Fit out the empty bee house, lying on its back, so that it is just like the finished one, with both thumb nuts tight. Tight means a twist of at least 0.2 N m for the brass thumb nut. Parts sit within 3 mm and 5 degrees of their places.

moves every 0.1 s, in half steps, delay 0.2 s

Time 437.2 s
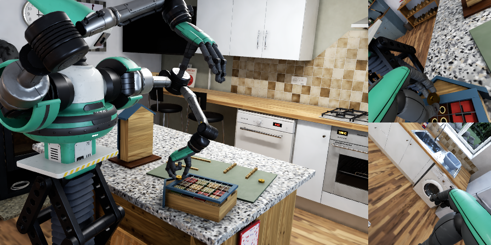C513 R513519473500600500589500455096t515488623i521606624m504606625r487607622l472604602e438500424 L501625563500600501597501474017t518470624i524437625m505438624r490459557l479460552e497539619

L499508502502544501500
L501508503502544501500
L501508503500546500500t497468486m501512495r499499499l500499500
L501508503500546500500e517496479
L501508503500546500500e516492481
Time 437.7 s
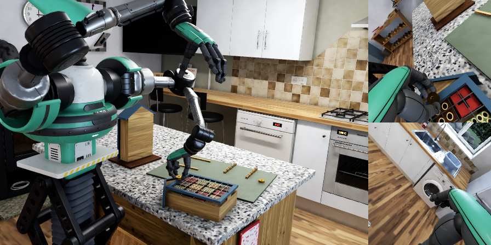C513 R513519473500600500589500455096t515488623i521606624m504606625r487607622l472604602e438500424 L501625563500600501579501439017t519469624i525436625m504438624r490458556l478459551e501539614

L503508504500546500500t495468486i496520493r500499500
L503508504500546500500
L505508504502546501500t492468486m501511496
L505508504502546501500
L507506504500546500500i497522492m501509497
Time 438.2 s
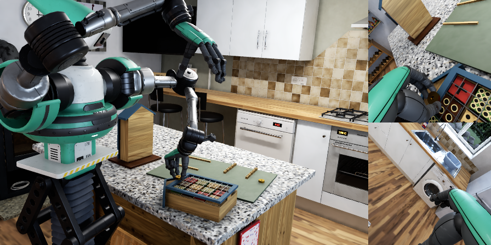C513 R513518473500600500589500455096t515488623i521606624m504606625r487607622l472604602e438500424 L500625563500600501549501413017t521469624i524435626m505439623r490457556l478458551e504538610

L508506502498546499500t502471487m500506497
L507504499498546499500t512482493i498518494m499508497
L504500497501540498500t508491497i499506498m499510496
L502498496501524498500t506496500i500503500m500509497
Lt503517507i502490503m501499501r500503510l501503509
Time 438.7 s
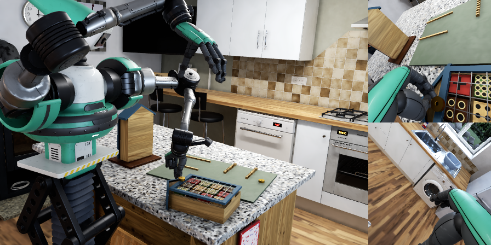C513 R513519474499600499589500455096t515488623i521606624m504606625r487607622l472604602e438500424 L501627564499600501511501401000t511449617i522450622m506442623r490457556l478458551e505538609

Li501492503m500499502
Lt503516506i501493502m500499501
Lt504517506
L505502494t504519506
L501500498500500500500t505520505
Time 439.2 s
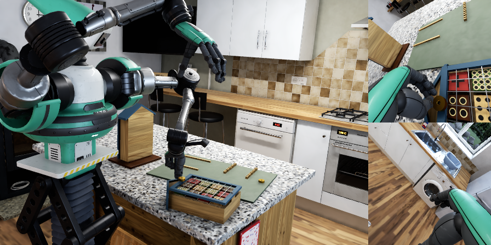C513 R513518474500600499589500455096t515488623i521606624m504606625r487607622l472604602e438500424 L501626564500600502505502400000t512454620i524441625m506441625r490460566l479461559e505538609

Lt506521505
Lt505518503
Lt505516503
Lt505515502
hold
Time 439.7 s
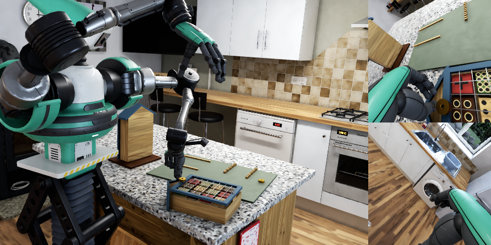C513 R513518473500600500589500455096t515488623i521606624m504606625r487607622l472604602e438500424 L500626565499600502505502400011t515466624i524441625m506441625r490460566l479461560e505538609

Lt504511502
Lt504509502
Lt504508502
L507496495t504507501
L507488495
L506480496t504505501
